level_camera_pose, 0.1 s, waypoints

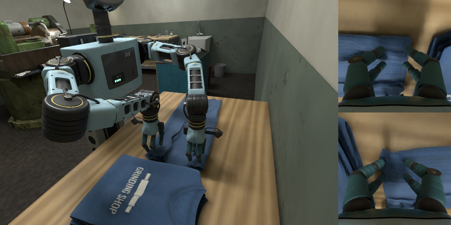R -94 487 611, 0 100 0, 35 -1 94, 38, tips 18 -27 131, 19 27 131, -19 27 131, -19 -27 131. L 78 488 546, 0 100 0, -35 0 -93, 37, tips 19 27 131, 19 -27 131, -19 -27 131, -19 27 131. Base. Camera 536, -3 47 88, 100 6 0
R476622403500600500535499594038t500500500i500500500m500500500r500500500 L519622387500600500465500407037t500500500i500500500m500500500r500500500 B500500500

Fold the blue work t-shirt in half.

R477626403501600500536499593038r500501500 L520627387500600500464500407038m500500501
